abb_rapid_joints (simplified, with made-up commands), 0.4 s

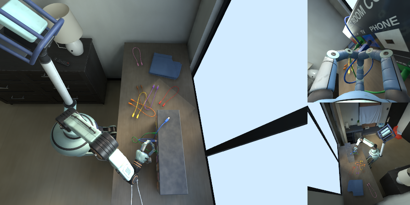R joints 50 51 100 85 101 3, 440 -201 166, 65 76 1, 24 -19 -95, 0, tips 0 -7 135, 7 3 130, -5 8 136. Torso joints 217. Base. Camera 369 -411 1208, 13 43 -89, 98 -20 5
MoveAbsJ [49.7,51.1,100.5,85.0,100.8,2.8], v10, fine, tool0;
g_MoveTo 0.5;
Set_thumb [0.0,-6.9,134.5];
Set_index [7.4,3.3,129.7];
Set_middle [-5.2,8.2,135.5];
Set_torso [217.4];
Set_base [0.0,0.0,0.0];

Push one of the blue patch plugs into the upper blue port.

MoveAbsJ [49.0,51.6,98.9,85.9,100.5,4.1], v20, fine, tool0;
g_MoveTo 0.0;
Set_thumb [0.0,2.9,127.5];
Set_index [2.1,1.2,126.5];
Set_middle [6.6,-3.2,124.4];
Set_base [0.1,0.0,0.0];
